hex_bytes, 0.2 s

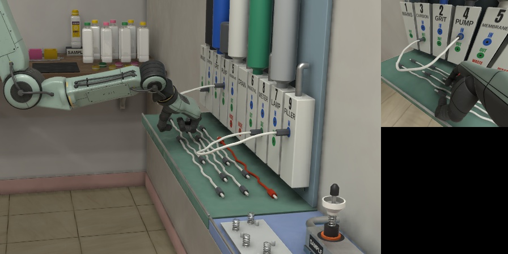R -32 514 1841, -19 88 43, 92 0 40, 20, tips 22 29 129, 23 83 131, 8 53 89, -14 48 79. Camera 552, 0 26 96, 100 -2 0

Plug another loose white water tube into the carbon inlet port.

7EC801842800800800D44800800800800800800800800800800800800
